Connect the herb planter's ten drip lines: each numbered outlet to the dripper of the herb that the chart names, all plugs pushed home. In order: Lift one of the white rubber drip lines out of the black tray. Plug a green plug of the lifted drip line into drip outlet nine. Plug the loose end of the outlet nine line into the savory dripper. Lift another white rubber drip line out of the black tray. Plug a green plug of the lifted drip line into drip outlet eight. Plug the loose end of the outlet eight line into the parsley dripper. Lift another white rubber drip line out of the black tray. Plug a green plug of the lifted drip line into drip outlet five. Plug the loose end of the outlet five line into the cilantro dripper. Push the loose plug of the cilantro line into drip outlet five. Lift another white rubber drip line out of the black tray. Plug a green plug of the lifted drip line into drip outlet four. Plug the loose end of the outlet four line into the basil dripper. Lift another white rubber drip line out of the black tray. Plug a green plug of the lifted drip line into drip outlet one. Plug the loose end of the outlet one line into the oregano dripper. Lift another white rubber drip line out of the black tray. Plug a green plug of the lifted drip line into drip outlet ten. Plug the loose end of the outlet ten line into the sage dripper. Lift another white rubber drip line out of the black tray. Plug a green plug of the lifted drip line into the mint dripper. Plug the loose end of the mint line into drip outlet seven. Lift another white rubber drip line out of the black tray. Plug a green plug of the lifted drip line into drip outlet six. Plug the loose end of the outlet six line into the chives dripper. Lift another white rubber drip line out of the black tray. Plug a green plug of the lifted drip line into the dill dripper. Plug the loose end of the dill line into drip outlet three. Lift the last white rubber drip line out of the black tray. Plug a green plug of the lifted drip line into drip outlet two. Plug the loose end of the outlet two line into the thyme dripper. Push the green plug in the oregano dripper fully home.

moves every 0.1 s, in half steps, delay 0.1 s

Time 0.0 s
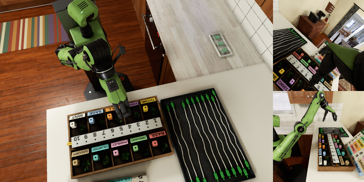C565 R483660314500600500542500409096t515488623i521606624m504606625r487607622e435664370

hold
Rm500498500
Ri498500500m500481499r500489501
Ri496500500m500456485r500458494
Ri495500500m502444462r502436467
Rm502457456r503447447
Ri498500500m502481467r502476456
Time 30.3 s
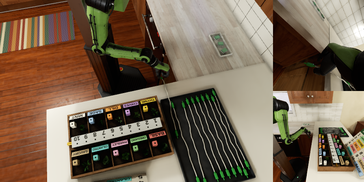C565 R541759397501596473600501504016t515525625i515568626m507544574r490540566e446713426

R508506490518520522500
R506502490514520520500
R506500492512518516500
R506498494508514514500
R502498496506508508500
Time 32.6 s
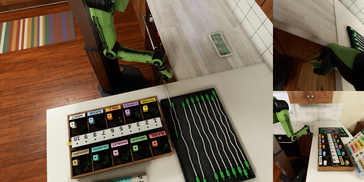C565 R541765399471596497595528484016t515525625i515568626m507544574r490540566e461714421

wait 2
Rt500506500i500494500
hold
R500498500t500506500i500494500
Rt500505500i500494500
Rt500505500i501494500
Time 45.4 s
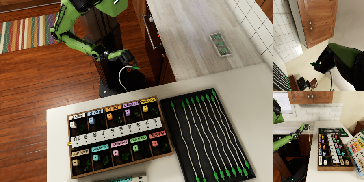C565 R491691373563529428553416513001t515534624i516557626m507545563r490543555e385695445

B500500461
B500500475
B500500488
hold
hold
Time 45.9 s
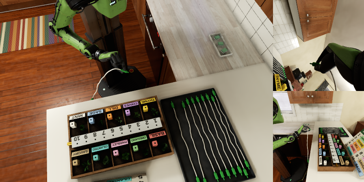C565 R480691370555529422554416507001t515534624i516557626m507545563r490543555e383695451

B500500500
hold
hold
hold
hold
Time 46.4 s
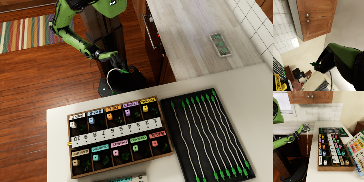C565 R480691370555529422554416507001t515534624i516557626m507545563r490543555e383695451

hold
hold
hold
hold
hold
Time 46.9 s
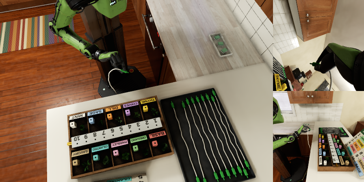C565 R481691370555529422554416507001t515534624i516557626m507545563r490543555e383695451

R500502500500498502500
R498508502498492510500
R496518502496488520500
R492524500495484526500
R492526500493482530500
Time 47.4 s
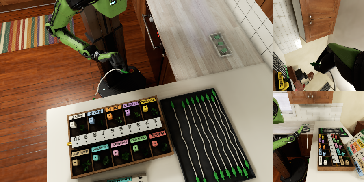C565 R480694371557533425562422512001t515534624i516557626m507545563r490543555e376691443

R490526498493482532500
R490526494493484532500
R490526492493484532500
R488526488493486534500
R486526482491490534500
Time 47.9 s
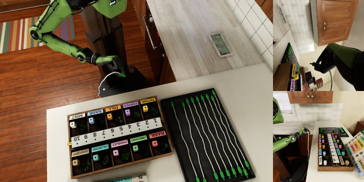C565 R477701370557546432578444528001t515534624i516557626m507545563r490543555e364679422

R483526476491492534500
R481524472491494536500t502519493
R479520466489498536500
R479518458489502534500
R475514451489506534500
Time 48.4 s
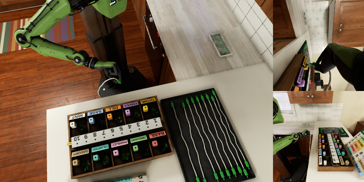C565 R472708362544556430590474536001t515534624i516557626m507545563r490543555e361667404

R473510445487510532500
R469504441487514530500
R467498439487520528500
R465494439487524526500
R465490439487528522500
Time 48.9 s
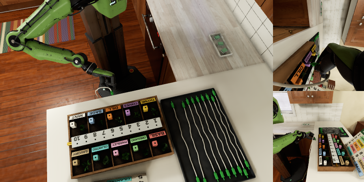C565 R462709346518557420597504525001t515534624i516557626m507545563r490543555e362660393

R463488439488530518500
R461486443490532516500
R459486447492534514500
R459486453492536510500
R461488457494538506500
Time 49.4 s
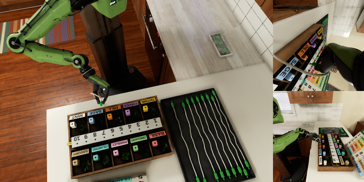C565 R450706331486550415598520496001t515534624i516557626m507545563r490543555e365663390

R461490461496538504500
R463492463500536500500
R471500463500536494500
R479506456502534490500
R493514446502528480500
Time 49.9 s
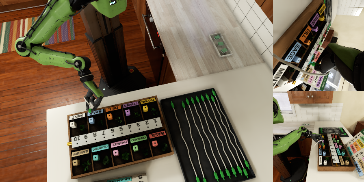C565 R440705321459550424591520464001t515534624i516557626m507545563r490543555e371674392

R502518434499524474500
R498514432499524476500
R490506434500528480500
R483498440502532484500
R479496446504534488500
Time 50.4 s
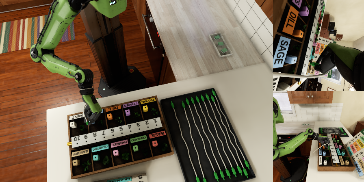C565 R437709305452560436581503442001t515534624i516557626m507545563r490543555e381684390

R479502450506534490500
R481510452510532492500
R487522454510526494500
R495532456510518494500
R499532466506510494500
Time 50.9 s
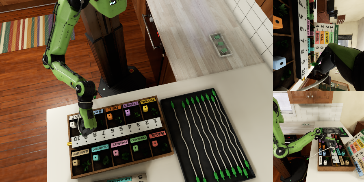C565 R432713293442568455563502422001t515534624i516557626m507545563r490543555e395690383

R503524478504502496500
R502512490
R502504498
hold
R500500502500500500500
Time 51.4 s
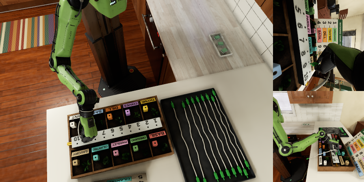C565 R433717289443571459561503421001t515534624i516557626m507545563r490543555e398691383

hold
hold
hold
R504502496
R508504492
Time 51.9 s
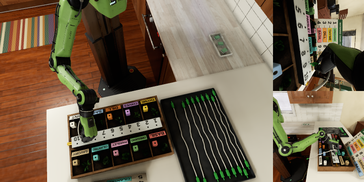C565 R433717289443571459561503421001t515534624i516557626m507545563r490543555e399691382

R508502492
R504500496500500500500
hold
R500500502
hold
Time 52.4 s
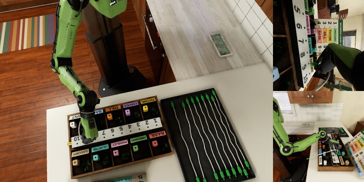C565 R434718288443571459561503421001t515534624i516557626m507545563r490543555e400692382

hold
hold
hold
R500502502
R500506502
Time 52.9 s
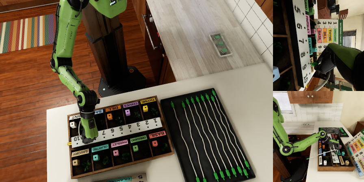C565 R434718288443571459561503421001t515534624i516557626m507545563r490543555e400692382

R502508500
R502508500500498500500
R502508500
R500508502500500498500
R500506504500502496500
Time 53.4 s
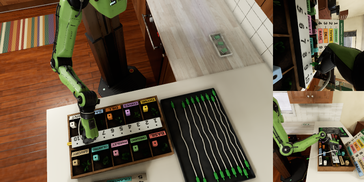C565 R434720288444572458562503421001t515535624i516557626m507545563r490543555e400692383

R500504504500504494500
R500506502500506494500
R500506500502508494500
R500506500504510494500
hold
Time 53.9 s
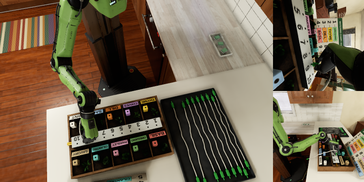C565 R434720288446575462557500418001t514535624i516557626m507545563r490543555e400692382

R500504500502504498500
hold
hold
hold
hold
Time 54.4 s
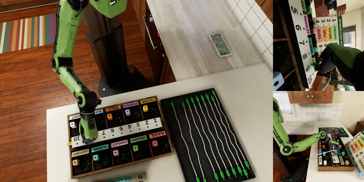C565 R434720288446576463556499417001t514535624i516557626m507545563r490543555e401692382

hold
hold
R498506502t505527489i505473487
R498508502t505530487i506470485
R498510502t505531486i506470484
R498514502
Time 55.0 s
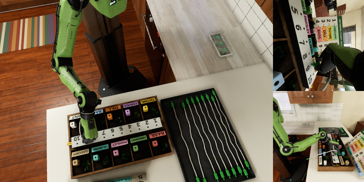C565 R434721288446576463556499417001t514535624i516557626m507545563r490543555e400692382

R498518502502500500500
R496518502
R496518502502500500500
R496516502
hold
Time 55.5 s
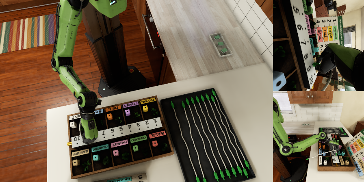C565 R434722288447576462557499418000t513536624i516557626m507545563r490543555e400692383

hold
hold
Rt508530486
hold
hold
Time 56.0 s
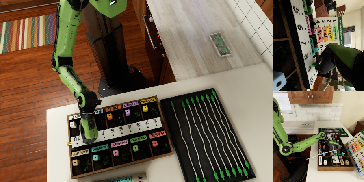C565 R434722288447576462557499418000t513536624i516557626m507545563r490543555e400692383

R494514504
hold
R494518504
R492524504
R492528504
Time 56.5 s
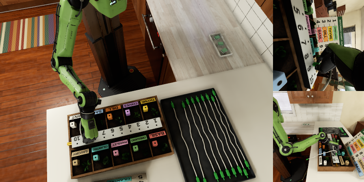C565 R434722289447576462557498418000t514536624i516557626m507545563r490543555e400692383

R492530504
R492524504
R492524504
Rt505529487
R494522502
